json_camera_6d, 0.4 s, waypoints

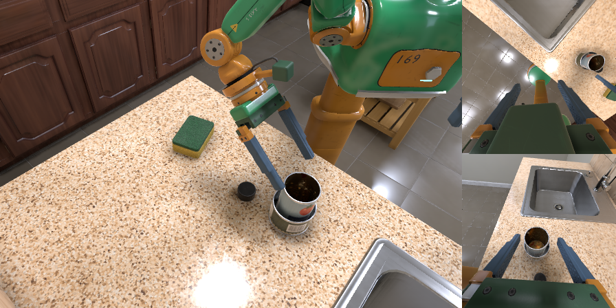R 104 22 565, 52 83 21, -66 55 -51, 79. L 369 -53 482, -8 64 76, -99 0 -11, 80. Camera 1486, 8 -65 -76
{"right": {"position": [0.104, 0.022, 0.565], "rotation": [0.542, -0.126, -0.831, -0.659, 0.549, -0.514], "gripper": 0.079}, "left": {"position": [0.369, -0.053, 0.482], "rotation": [0.072, 0.765, -0.640, -0.994, 0.004, -0.106], "gripper": 0.080}}

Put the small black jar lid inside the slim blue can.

{"right": {"position": [0.043, 0.016, 0.609], "rotation": [0.537, -0.122, -0.835, -0.664, 0.550, -0.507], "gripper": 0.064}, "left": {"position": [0.368, -0.053, 0.481], "rotation": [0.072, 0.764, -0.642, -0.994, 0.004, -0.106], "gripper": 0.080}}
